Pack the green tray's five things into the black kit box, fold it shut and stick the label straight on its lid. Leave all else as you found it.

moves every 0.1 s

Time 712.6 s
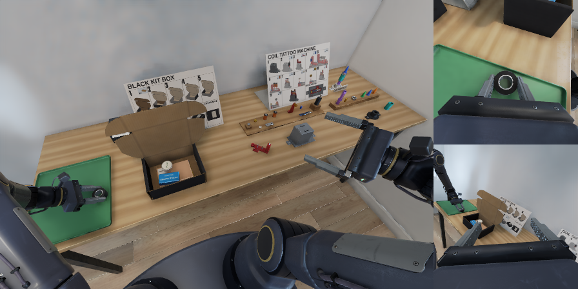C552 R559586324420512559551460576110e561537242 L383682330556573539558500419047e390576284

hold
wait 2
L501491499
L501482499e507488498
L500478500
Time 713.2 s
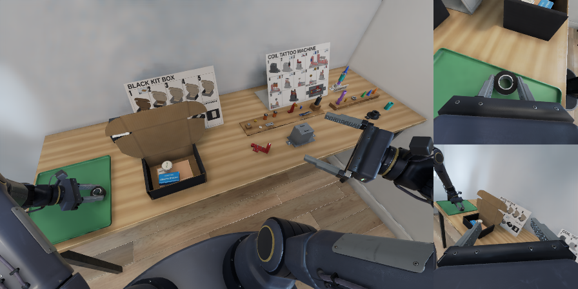C552 R559586325420512559551460576110e561537242 L383678330556573540558500419047e391573284

L500480500
L500487499
hold
hold
hold
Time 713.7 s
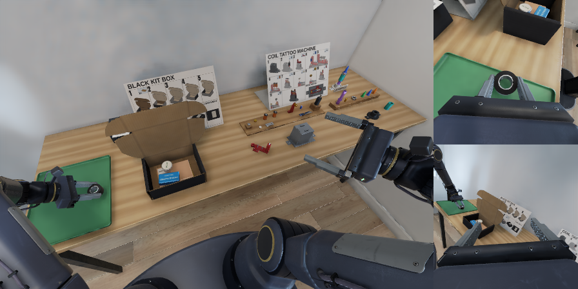C552 R559586324420512559551460576110e561537242 L383674330556573539558500419047e393570282

L515482506500496497500
L530466513500492494500
L542464516500492494500
L548474515500494496500
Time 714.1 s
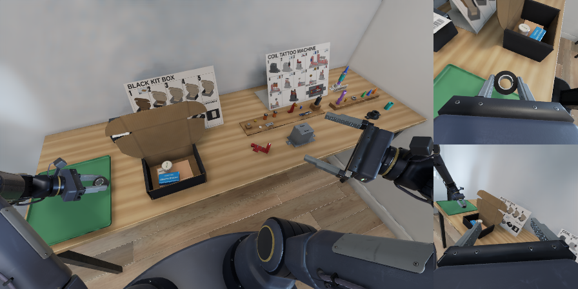C552 R559586324420512559551460576110e561537242 L393664335556570544565496424047e398561280

L552480516500495497500
L553483515500496498500e525479497
L553486514500496499500e525482498
L554489515500496499500e523485498
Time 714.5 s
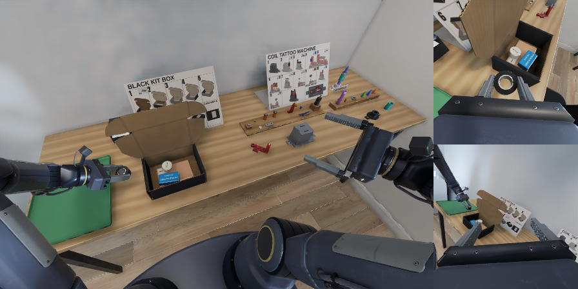C552 R559586325420512559551460576110e561537242 L416657342555568548570494429047e409552278

L552492516501497500500e521489500
L552493517501497500500
L553495519500497501500
L552498521500497501500
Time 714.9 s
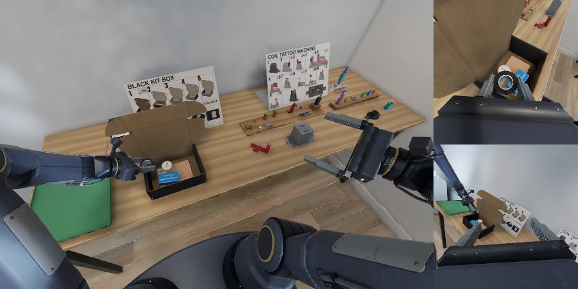C552 R559586325420512559551460576110e561537242 L438654349553568551573494432047e418548279

L551501525500497502500
L547505529500497503500
L540512531499497505500
L534518531499496506500e532514525
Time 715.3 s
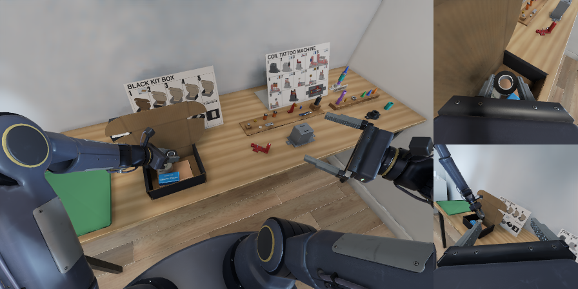C552 R559586324420512559551460576110e561537242 L458657361547571552576497435047e428551286

L520513519
L506504506500499502500
hold
hold
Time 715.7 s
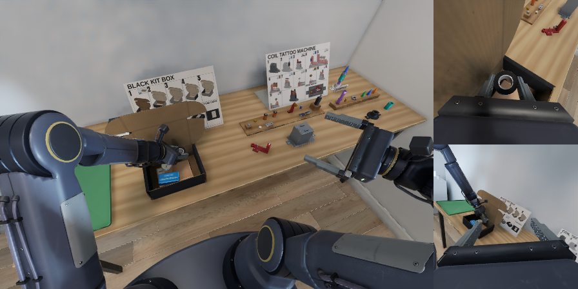C552 R559586324420512559551460576110e561537241 L463660367543573552578499437047e434553291

hold
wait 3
L498499499
hold
hold
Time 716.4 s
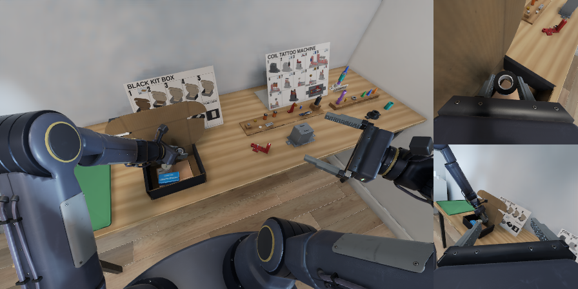C552 R559586324420512559551460576110e561537242 L463660367543573552578499437047e434553291

hold
L500513499
L500527498
L499533498
